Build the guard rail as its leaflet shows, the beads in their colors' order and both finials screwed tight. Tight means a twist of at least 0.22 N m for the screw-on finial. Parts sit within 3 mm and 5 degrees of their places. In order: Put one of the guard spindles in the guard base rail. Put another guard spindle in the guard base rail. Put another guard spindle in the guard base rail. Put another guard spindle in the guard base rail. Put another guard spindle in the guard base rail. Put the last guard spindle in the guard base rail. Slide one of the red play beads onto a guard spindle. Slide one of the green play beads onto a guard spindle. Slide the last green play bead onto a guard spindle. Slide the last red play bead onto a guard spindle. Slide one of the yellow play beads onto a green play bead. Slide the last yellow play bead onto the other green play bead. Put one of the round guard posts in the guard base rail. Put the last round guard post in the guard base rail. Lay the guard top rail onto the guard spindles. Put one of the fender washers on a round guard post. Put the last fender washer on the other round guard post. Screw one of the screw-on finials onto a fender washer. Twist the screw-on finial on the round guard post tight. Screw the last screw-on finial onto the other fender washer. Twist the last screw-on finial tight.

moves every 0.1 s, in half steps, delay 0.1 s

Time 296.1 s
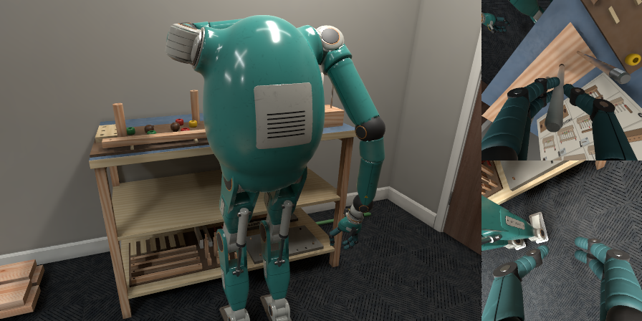C522 R599708533478595524598521507039t500471645i512528647m488528647e605579512 L519557625504600500412503547004t500510645i512489646m488488646e446506601

L499506498
L500510500
L500512500
L500512500
L500512500498500499500
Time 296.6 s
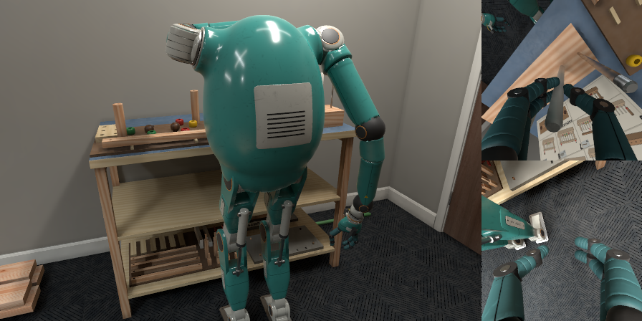C522 R599708533478595524598521507039t500471645i512528647m488528647e605579512 L519559624504600500412503547004t500510645i512489646m488488646e446507601

L501512502
L501512502
L500510500
L500510500
L500512500
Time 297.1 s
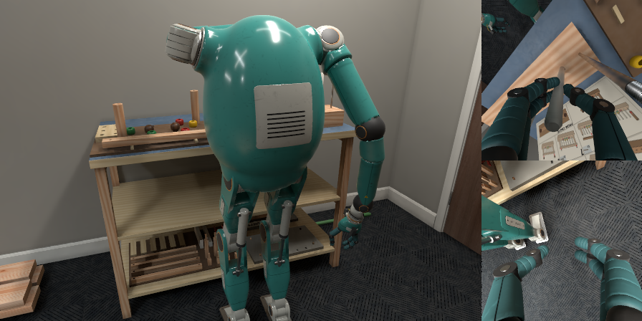C522 R599708533478595524598521507039t500471645i512528647m488528647e605579512 L519562624504600499412504547004t500510645i512489646m488488646e446509601

L500512500
L500510500
hold
hold
Lt500491496i500505498m500508497
Lt500496499i500502500m500503499
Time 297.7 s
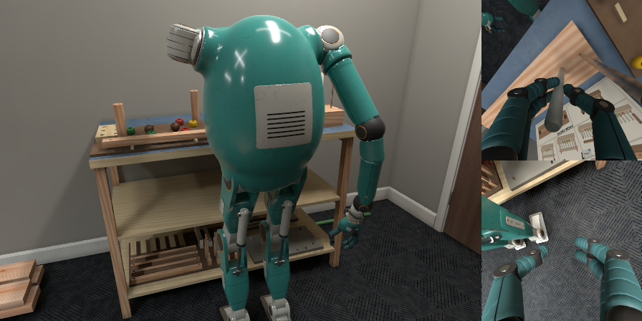C522 R599708533478595524598521507039t500471645i512528647m488528647e605579512 L519564625504600499412504547006t500511646i512488646m488487646e446510601

Lt500501500i500499500m500499500
Lt500502500i500498500m500498500
Lt500503500i500497500m500497500
Lt500504500i500496500m500496500
Lt500512500i500489500m500489500
hold
Lt500508500i500494501m500495501
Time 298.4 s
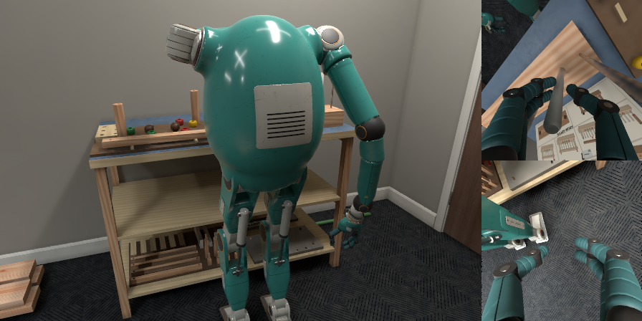C522 R599708533478595524598521507039t500471645i512528647m488528647e605579512 L519564625504600499412504547025t500521646i512480646m488478646e446510601

hold
hold
Lm500501500
L500498500
L500486500
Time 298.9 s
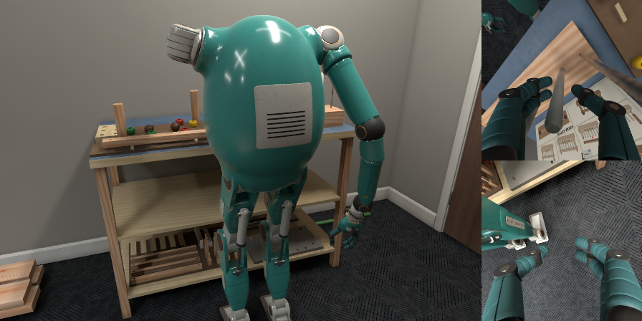C522 R599708533478595524598521507039t500471645i512528647m488528647e605579512 L519564625504600499412504547029t500524646i512478647m488477647e446510601

L500470500
L498446501
L499420502t500502500i500498500m500498500
L498396501504494501500t500510500i500490500m500490500e502434493
L493384498508488500500t500512500i500488500m500488500e497424488
